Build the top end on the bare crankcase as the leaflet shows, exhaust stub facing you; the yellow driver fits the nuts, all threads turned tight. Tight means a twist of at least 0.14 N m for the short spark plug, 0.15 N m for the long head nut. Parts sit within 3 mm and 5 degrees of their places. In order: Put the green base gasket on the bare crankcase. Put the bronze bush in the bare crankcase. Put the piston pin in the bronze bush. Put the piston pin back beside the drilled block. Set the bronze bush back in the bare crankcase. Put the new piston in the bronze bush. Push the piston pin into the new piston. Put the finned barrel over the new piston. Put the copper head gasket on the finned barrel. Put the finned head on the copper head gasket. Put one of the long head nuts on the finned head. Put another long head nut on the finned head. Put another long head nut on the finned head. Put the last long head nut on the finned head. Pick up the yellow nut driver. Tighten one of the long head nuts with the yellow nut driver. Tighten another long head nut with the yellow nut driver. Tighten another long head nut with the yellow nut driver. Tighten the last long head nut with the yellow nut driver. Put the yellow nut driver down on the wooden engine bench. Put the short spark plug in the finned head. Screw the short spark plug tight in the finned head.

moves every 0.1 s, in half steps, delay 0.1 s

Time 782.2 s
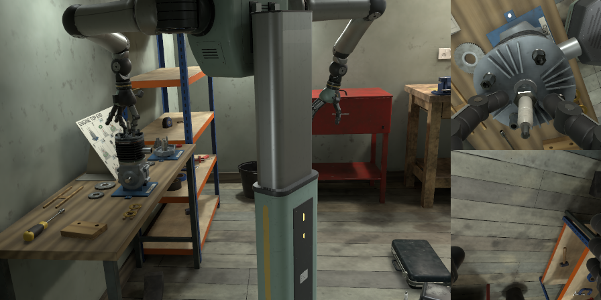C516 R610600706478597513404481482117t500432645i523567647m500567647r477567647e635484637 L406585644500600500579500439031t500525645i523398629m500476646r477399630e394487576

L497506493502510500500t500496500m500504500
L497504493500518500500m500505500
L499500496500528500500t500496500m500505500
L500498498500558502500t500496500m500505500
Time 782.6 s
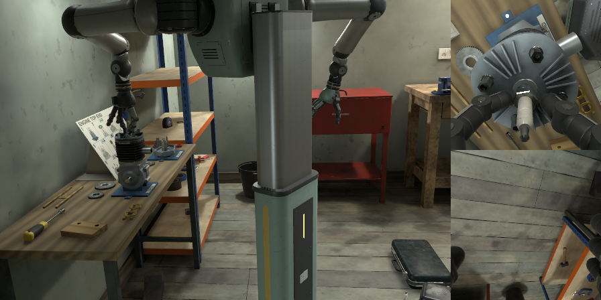C516 R609600706478597513404481482117t500432645i523567647m500567647r477567647e635484637 L405586644500600501570500429024t500522645i523398629m500481646r477399630e394487576

L500498498500590502500t500496500m500505500
L502498498500604500500t500496500m500499500e504470509
L503498497500606500500t500498500m500500499
L500498498500606500500t500495498i500500501m500510496r500500499
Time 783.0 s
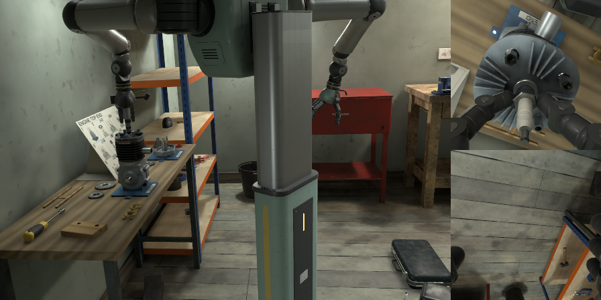C516 R610600706478597513404481482117t500432645i523567647m500567647r477567647e635484637 L406586644500600500505500400020t500519645i523398629m500481647r477399630e395482578

L498498498500604500500t500490496i500502502m500519493r500503502
L498498498502604500500t500486494i500506505m500525490r500506505e510468510
L498498498502604502500t500486494i500506505m500523490r500506505
L499496496500606502500i500506505r500504503
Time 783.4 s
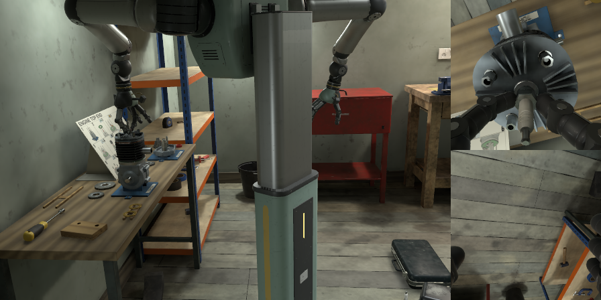C516 R609600706478597513404481482117t500432645i523567647m500567647r477567647e635485636 L405586644500600501432500426015t500518644i523402633m500485646r477406637e397476580

L498496498500606500500t500486494i500506505r500504502
L498498498500604500500i500507505r500503502
L498498498500604502500i500507504r500504502e507486508
L499498496502606502500i500507504r500506503e500502502
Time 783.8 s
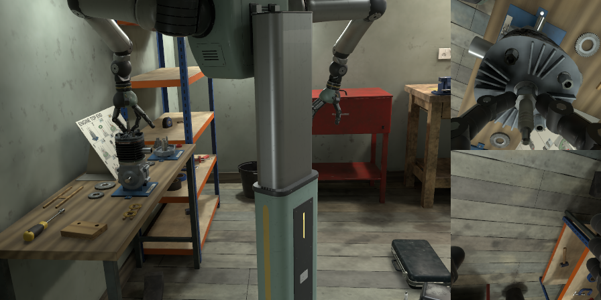C516 R610600706478597513404481482117t500432645i523567647m500567647r477567647e635484636 L405586644500600500400500497015t500517644i523410639m500484646r477411639e398472581

L498498498502606500500i500507504r500505503e500500500
L498498498500604500500i500507504r500506503e502500502
L500498498500606502500i500507504r500505503e502500502
L500498498500604502500i500506503r500504502e502500502
